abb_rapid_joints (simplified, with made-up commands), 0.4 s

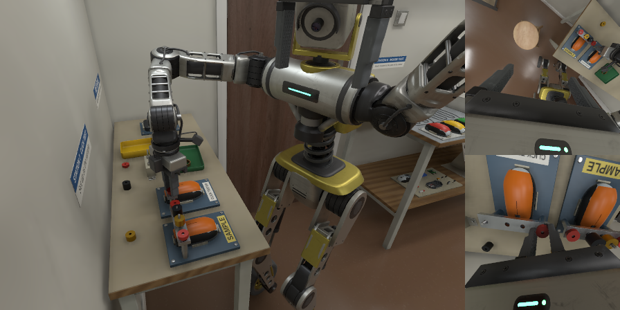R joints 98 36 -107 101 -86 76 62, 441 -136 89, 0 0 -100, -3 100 0, 24. L joints -24 147 56 78 139 -111 37, 381 223 475, 0 0 -100, 0 -100 0, 110. Torso joints 433. Base. Camera 698 435 555, -55 -66 -51, -78 63 1
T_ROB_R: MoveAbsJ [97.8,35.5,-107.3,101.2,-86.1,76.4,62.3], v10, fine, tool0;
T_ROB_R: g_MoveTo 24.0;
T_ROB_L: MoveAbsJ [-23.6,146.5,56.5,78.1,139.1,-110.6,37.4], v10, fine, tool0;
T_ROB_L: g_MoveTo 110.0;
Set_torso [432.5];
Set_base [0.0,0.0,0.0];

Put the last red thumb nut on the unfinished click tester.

T_ROB_R: MoveAbsJ [97.8,35.5,-107.3,101.2,-86.1,76.4,62.7], v10, fine, tool0;
T_ROB_R: g_MoveTo 38.0;
Set_base [-0.2,0.0,0.0];
